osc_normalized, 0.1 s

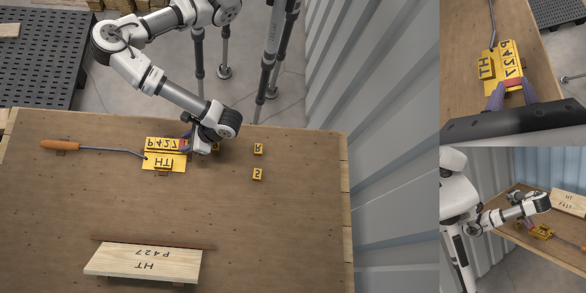R 617 62 849, 22 -57 -79, -93 -36 -1, 34. Base. Camera 923 332 1878, -31 -15 -94, -44 90 0

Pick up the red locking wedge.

[0.001, -0.001, -0.017, 0.000, 0.000, 0.000, 0.55, 0.000, 0.000, 0.000]
